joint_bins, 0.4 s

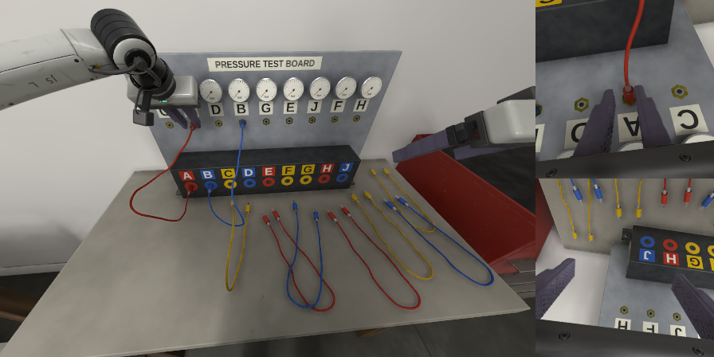R joints 83 89 -52 130 -96 84 -139, 441 -368 274, 64 0 -77, 0 100 0, 128. L joints 106 36 -90 88 -110 76 -124, 661 183 258, 64 1 -77, -2 100 0, 26. Torso joints 360. Base. Head -4 42. Camera 154 -5 486, 74 -5 -67, -7 -100 0

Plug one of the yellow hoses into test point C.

128 128 128 128 128 128 128 255 135 112 129 169 124 158 189 52 128 128 128 128 128 128
